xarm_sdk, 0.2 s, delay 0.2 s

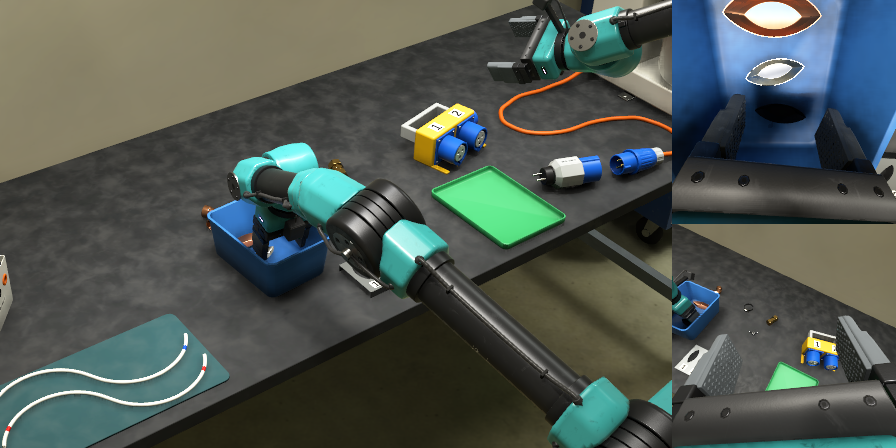R 632 -272 411, 93 18 -30, 30 -87 39, 94. L 835 77 58, 21 -5 -98, -21 -98 0, 70. Camera -374 1176 1309, 56 -58 -59, -70 -71 3
right.set_servo_cartesian([632.3, -272.0, 411.3, 128.1, -60.4, 66.7])
right.set_gripper_position(850)
left.set_servo_cartesian([835.0, 77.5, 57.7, -179.9, -12.7, -12.3])
left.set_gripper_position(633)

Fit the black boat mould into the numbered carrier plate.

right.set_servo_cartesian([632.4, -272.0, 411.3, 128.1, -60.4, 66.7])
left.set_servo_cartesian([835.8, 78.0, 27.6, -179.9, -12.8, -12.1])
